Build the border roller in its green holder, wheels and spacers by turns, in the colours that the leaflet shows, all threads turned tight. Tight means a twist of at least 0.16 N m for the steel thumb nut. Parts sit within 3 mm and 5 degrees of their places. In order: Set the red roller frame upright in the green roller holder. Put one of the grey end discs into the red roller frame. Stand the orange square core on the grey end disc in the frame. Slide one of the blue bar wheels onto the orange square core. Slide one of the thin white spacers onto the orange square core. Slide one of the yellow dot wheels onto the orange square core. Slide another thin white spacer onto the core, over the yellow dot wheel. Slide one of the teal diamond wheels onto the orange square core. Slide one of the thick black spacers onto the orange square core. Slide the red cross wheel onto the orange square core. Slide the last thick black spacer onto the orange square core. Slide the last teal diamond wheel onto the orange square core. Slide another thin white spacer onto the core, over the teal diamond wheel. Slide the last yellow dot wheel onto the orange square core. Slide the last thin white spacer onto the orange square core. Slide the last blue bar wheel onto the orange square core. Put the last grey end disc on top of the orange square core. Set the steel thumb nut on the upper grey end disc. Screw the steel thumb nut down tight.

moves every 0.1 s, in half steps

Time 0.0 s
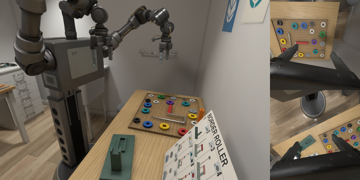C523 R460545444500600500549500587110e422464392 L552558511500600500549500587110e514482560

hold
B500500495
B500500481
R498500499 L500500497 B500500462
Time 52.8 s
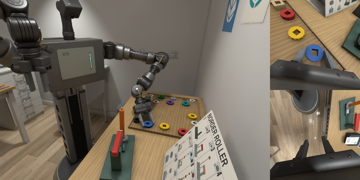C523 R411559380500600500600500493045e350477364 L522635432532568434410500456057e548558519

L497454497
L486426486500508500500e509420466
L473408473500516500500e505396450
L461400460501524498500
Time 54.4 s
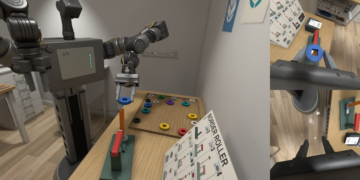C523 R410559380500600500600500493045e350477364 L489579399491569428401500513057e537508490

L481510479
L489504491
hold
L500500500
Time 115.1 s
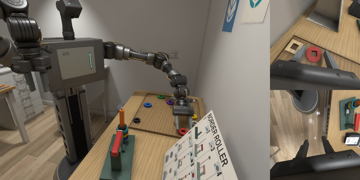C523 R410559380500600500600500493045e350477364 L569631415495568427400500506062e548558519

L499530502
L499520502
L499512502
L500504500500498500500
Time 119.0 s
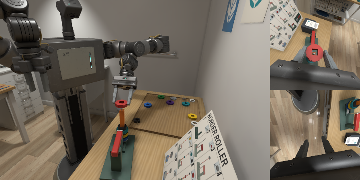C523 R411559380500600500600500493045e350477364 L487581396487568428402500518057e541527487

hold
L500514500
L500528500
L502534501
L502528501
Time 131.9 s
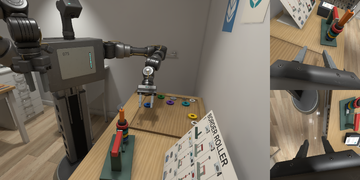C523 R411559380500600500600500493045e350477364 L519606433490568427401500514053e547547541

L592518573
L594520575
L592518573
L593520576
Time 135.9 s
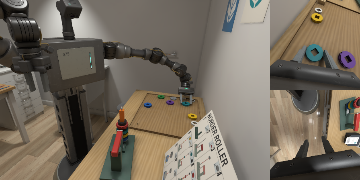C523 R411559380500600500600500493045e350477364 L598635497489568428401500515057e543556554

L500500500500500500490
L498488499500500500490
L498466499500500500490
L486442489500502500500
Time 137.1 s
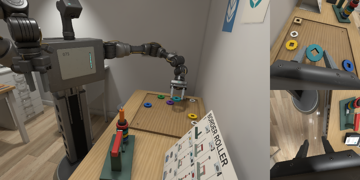C523 R411559380500600500600500493045e350477364 L569612471476568431406500533057e540544563

L411458419499516502500
L411458419499516502500
L410458421499518502500e514486465
L410458421500518500500e520482457
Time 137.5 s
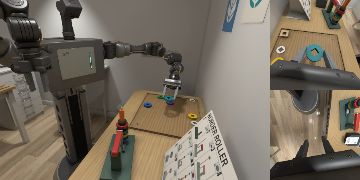C523 R411559380500600500600500493045e350477364 L552604456468568434410500544057e543543558

L411458419500518500500e522482448
L411458419500518500500e518488440
L413458421500518500500e522486435
L410458421500516500500e519486430
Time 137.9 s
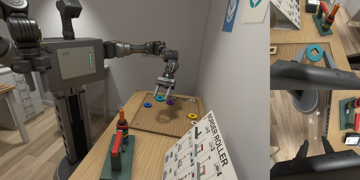C523 R411559380500600500600500493045e350477364 L538597443462568438415500552057e546540547

L410458421499516502500e514480423
L410458421499518502500
L413458421500518500500
L413456421500518500500
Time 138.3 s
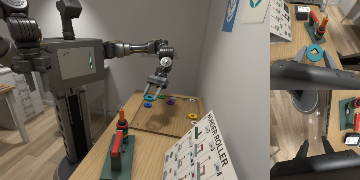C523 R411559380500600500600500493045e350477364 L518588426454568443422500563057e549536531

L413458421500516500500
L413458421500516500500
L411458419500516500500
L413466423500516500500
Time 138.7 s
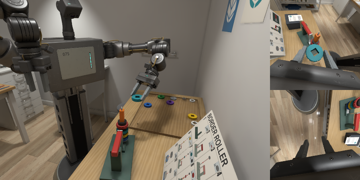C523 R411559380500600500600500493045e350477364 L502581411448569449430500571057e548532512

L417476427499512502500e481478407
L428490436497508500500e479488418
L442504447
L456512462500502500500
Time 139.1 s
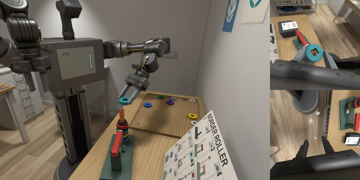C523 R410559380500600500600500493045e350477364 L490579400446568451433500574057e545529495

L470512473
L484508485
hold
L498500499
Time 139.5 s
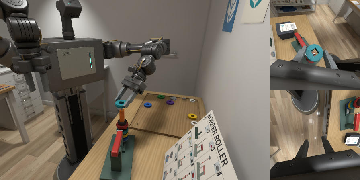C523 R411559380500600500600500493045e350477364 L486581396445568452434500575057e543530490

hold
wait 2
L500514500
L502526501
L502534501
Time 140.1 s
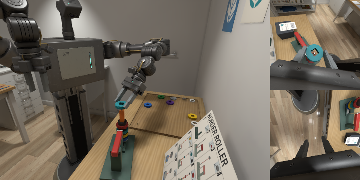C523 R410559380500600500600500493045e350477364 L486582396445568452434500575057e543532490

L502526501
L500520500
L500514500
hold
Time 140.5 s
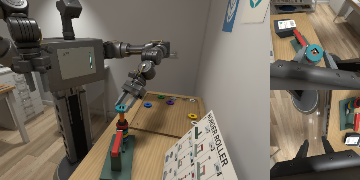C523 R411559380500600500600500493045e350477364 L486587396445568452434500575057e543535490

hold
hold
L500516500
L499534502
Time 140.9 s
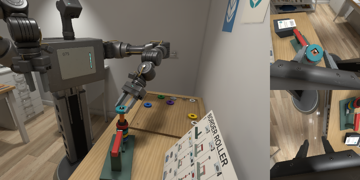C523 R411559380500600500600500493045e350477364 L486588396445568452434500575057e543535490

L499550502
L500552500
L500548500
L500540500
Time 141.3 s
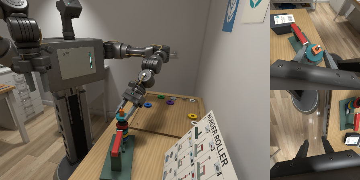C523 R411559380500600500600500493045e350477364 L486599396445568452434500575057e543541489

L500528500
L500518500
hold
hold
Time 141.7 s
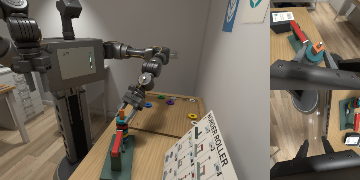C523 R411559380500600500600500493045e350477364 L486602396445568452434500575057e543544489

hold
L500500500500500500510
L500500500500500500508
hold
hold
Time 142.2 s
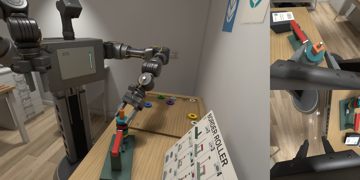C523 R411559380500600500600500493045e350477364 L486602396445568452434500575067e543544489

L502498504
L516492515
L534486531500498500500
L563486546500492500500
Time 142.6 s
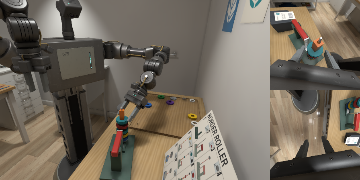C523 R410559380500600500600500493045e350477364 L488601398446568451433500574065e544543492

L585490554500484500497
L600502551500474500500e522500590
L605516542500464500500e516508588
L604526534500460500500e511512579
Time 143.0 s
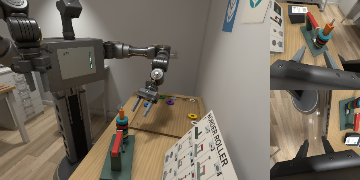C523 R411559381500600500600500493045e350477364 L506601408454568444423500563062e548543508

L605526529500458500497
L607526531500456500500
L608526532500456500500
L607526533500458500500
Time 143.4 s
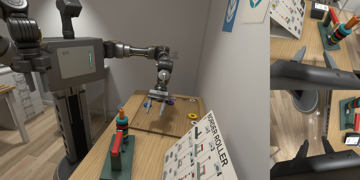C523 R411559380500600500600500493045e350476364 L529606414473568432407500536059e549546522

L607526533500458500496
L604526534500456500500
L604526534498456499500
L607526533498456499500
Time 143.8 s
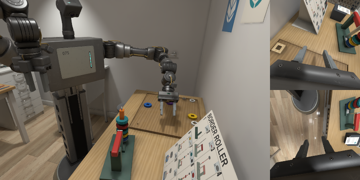C523 R411559380500600500600500493045e350476364 L549611421493568427400500509055e549549531

L607526536501458498496e497506529
L607524536500458500500e498504522
L607524536500458500500
L607524536500456500500
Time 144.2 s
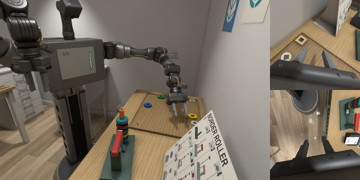C523 R411559380500600500600500493045e350477364 L569616427513568428402499481051e548551536

L605528539501458498497
L602532537501462498500
L591538534501468498500
L572546528500478500500
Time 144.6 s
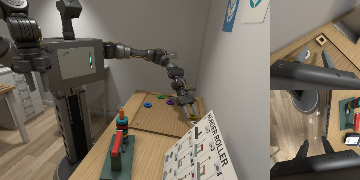C523 R411559380500600500600500493045e350477364 L586622434529569433408500460048e547554537

L550546521498488499500
L530538514
L516524508
L507510504
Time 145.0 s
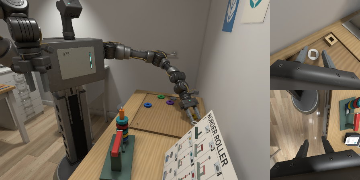C523 R411559380500600500600500493045e350477364 L594629437532568434410500456048e547558536

hold
hold
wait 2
L500516500
L500530500
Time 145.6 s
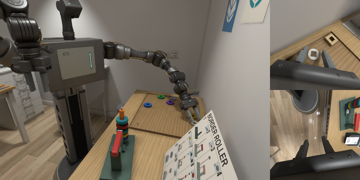C523 R411559380500600500600500493045e350477364 L594630437533568434410500456048e547558535

L498534499500498500500
L501520498500498500500
L500512500
hold
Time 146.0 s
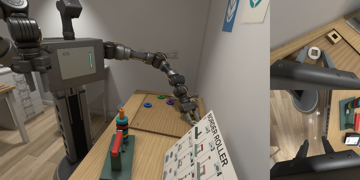C523 R411559380500600500600500493045e350477364 L594635437533568435411500455048e547561534

hold
hold
L500500500500500500460
L500500500500500500460
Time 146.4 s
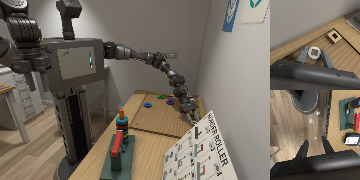C523 R411559380500600500600500493045e350477364 L594635437533568435411500455041e547561534

L500500500500500500460
L500500500500500500490
L500488500500500500490
L500464500500500500490
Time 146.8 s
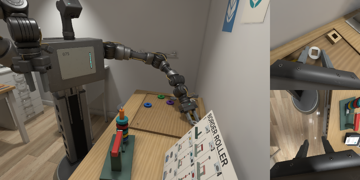C523 R411559380500600500600500493045e350477364 L594634437533568435411500455040e547561534

L485440493500502500500
L456426484500508500500e504460517
L425426472500512500500e504458514
L404432463500516500500
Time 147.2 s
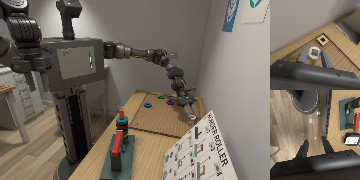C523 R411559380500600500600500493045e350477364 L587623434531568433409500458040e547554537

L393442457500518500500
L392444455500520500500
L391446457502520501500
L391444457502520501500
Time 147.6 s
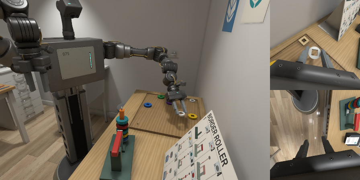C523 R411559380500600500600500493045e350477364 L564610425521568430404500471040e548550536

L391446457502520501500
L391444457500520500500e506468461
L391446457500520500500
L389444458500520500500
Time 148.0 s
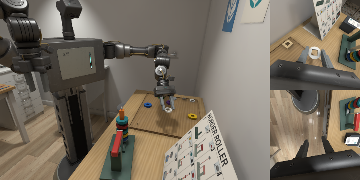C523 R411559380500600500600500493045e350477364 L546601418514568428402501482040e549544529

L389444458499520502500
L389446458500520500500
L391446457500520500500
L391444457502520501500e492452421
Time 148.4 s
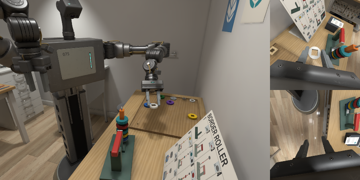C523 R411559380500600500600500493045e350477364 L525591410504568427400501495040e549539517

L391446457502518501500e488450417
L392446458500518500500e483448419
L391454460500518500500
L397464462500516500500
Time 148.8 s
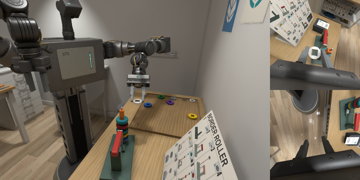C523 R410559380500600500600500493045e350477364 L502580401494568427400500508040e546529502

L407482465
L423500471500506500500
L444512477
L465512486
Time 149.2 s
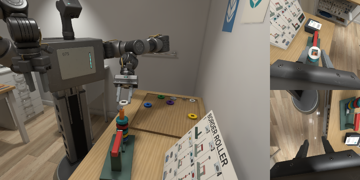C523 R410559380500600500600500493045e350477364 L488580396492568427401500512040e541526488

L481508495
hold
L497502500
hold
hold
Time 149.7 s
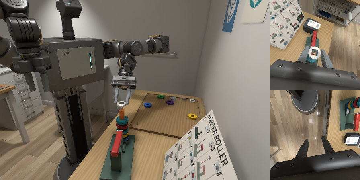C523 R411559380500600500600500493045e350477364 L487581396492568427401500512040e540527485

hold
hold
L500514500
L501528498
L501534498502500501500
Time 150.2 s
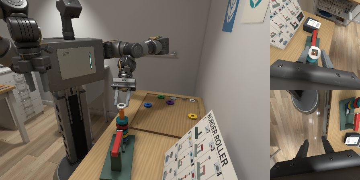C523 R410559380500600500600500493045e350477364 L487583396492568427401500512040e540529485

L501526498
L500520500
L499514502
hold
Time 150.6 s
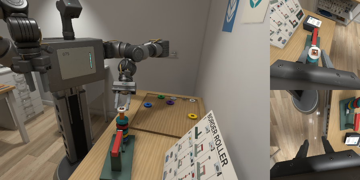C523 R411559380500600500600500493045e350477364 L487588395491569428401500512040e541532484

hold
hold
L500520500
L500538500e503528497
L499552502e503540500
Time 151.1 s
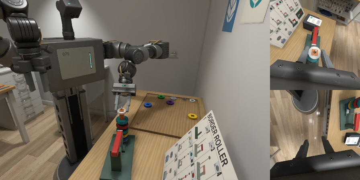C523 R410559380500600500600500493045e350477364 L487591395491569428401500512040e541535484

L500544500e504538501
L502536501e502530504
L502522501
L499512502
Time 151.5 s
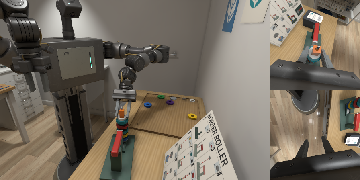C523 R411559380500600500600500493045e350477364 L487598396491569428401500512040e541541485

hold
hold
hold
L500500500500500500510
L500500500500500500509
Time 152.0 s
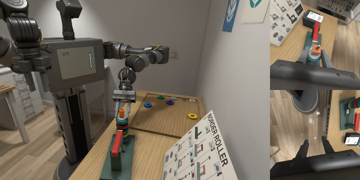C523 R411559380500600500600500493045e350477364 L487599395491569428401500512040e541541485

hold
hold
L502498504
L503492521
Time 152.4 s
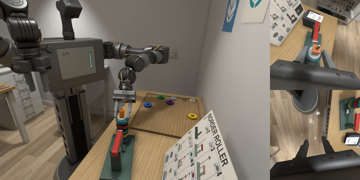C523 R411559380500600500600500493045e350477364 L487599396491569428401500512049e541541485

L507486542
L522484567500498500500
L542490581500496500503
L571504574500492500500
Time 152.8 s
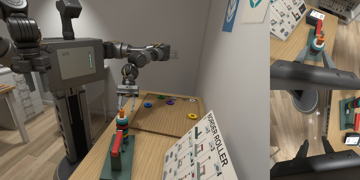C523 R410559380500600500600500493045e350477364 L492596408493569428400500510049e545539495

L593518560500490500500
L607526549500488500500e522528619
L610528546500488500500e514524615
L608528545500488500500
